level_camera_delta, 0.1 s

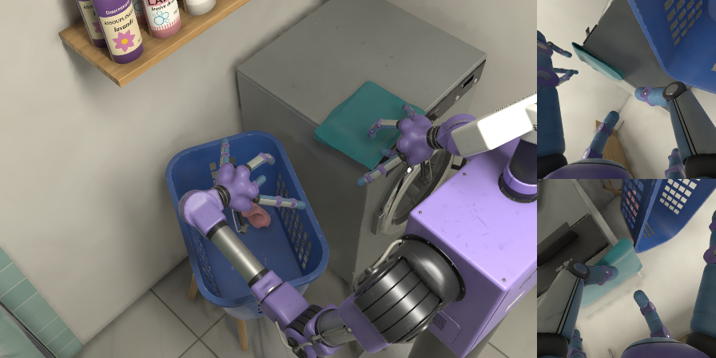R 249 1307 1048, -64 63 44, -56 -77 29, 45, tips 0 -32 179, 146 0 158, 0 32 178, -146 0 158. L -72 1305 962, 57 42 71, -38 90 -23, 45, tips 0 32 179, 143 0 161, 0 -32 179, -143 0 160. Camera 2226, -4 81 58, 100 5 0

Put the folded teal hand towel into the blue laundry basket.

R509521471510493507501t500499500i500500500m500500500r499500500 L531519538505510502501t500500500i503500497m500500500r495500496
